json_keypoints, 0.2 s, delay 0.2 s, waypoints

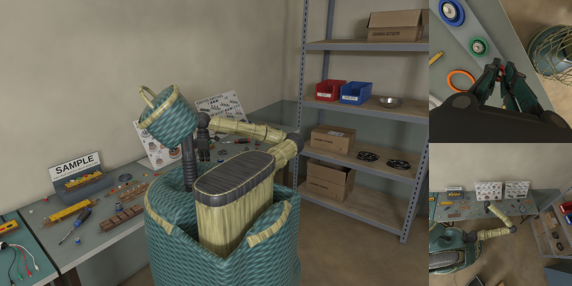R 428 -438 73, 0 0 -100, -61 79 0, 12. Base. Camera -514 489 735, 63 -67 -39, -75 -66 -6
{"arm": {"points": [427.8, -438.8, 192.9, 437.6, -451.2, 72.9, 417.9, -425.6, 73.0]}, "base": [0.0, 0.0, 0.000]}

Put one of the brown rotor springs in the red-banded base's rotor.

{"arm": {"points": [429.0, -438.2, 187.8, 437.2, -450.0, 67.8, 419.3, -426.4, 67.9]}, "base": [-0.2, 0.0, 0.000]}
